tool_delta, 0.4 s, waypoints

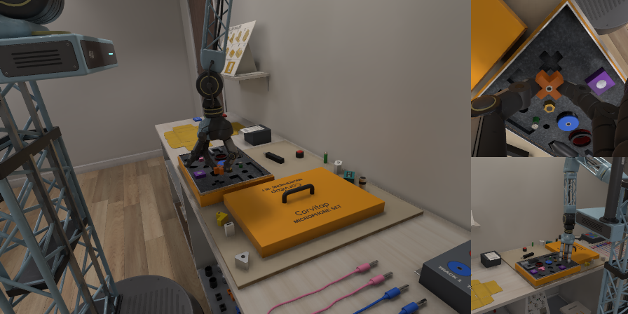R -89 375 832, -1 100 1, -91 -1 41, 25, tips 0 -26 176, 30 113 167, 0 22 178, -30 114 166. Base. Camera 1242, -3 39 92, 100 9 0

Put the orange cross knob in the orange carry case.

R519503512500500498485t500502499i500505496m500497499r500500500 B500500500
